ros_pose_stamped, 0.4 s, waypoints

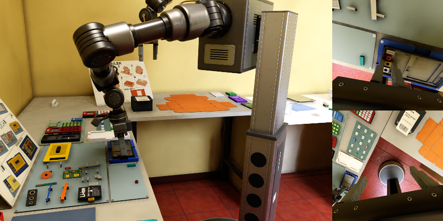R 525 -43 335, 0 0 -100, 0 -100 0, 110. L 312 406 29, -16 -2 -99, 71 -69 -10, 19. Base. Camera -372 1175 476, 52 -81 -27, -84 -54 2
right_pose: {position: {x: 0.5251, y: -0.0427, z: 0.3352}, orientation: {x: 1.000, y: 0.000, z: 0.000, w: 0.000}}
right_gripper: {position: 0.1100}
left_pose: {position: {x: 0.3118, y: 0.4064, z: 0.0293}, orientation: {x: -0.917, y: -0.390, z: 0.076, w: 0.022}}
left_gripper: {position: 0.0187}
base: {forward: 0.0000, left: 0.0000, turn_left: 0.000}

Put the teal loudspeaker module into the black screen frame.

right_pose: {position: {x: 0.5255, y: -0.0426, z: 0.3350}, orientation: {x: 1.000, y: 0.000, z: 0.000, w: 0.000}}
left_pose: {position: {x: 0.3129, y: 0.4057, z: 0.0319}, orientation: {x: -0.918, y: -0.391, z: 0.069, w: 0.018}}
left_gripper: {position: 0.0318}
base: {forward: 0.0001, left: 0.0000, turn_left: 0.000}
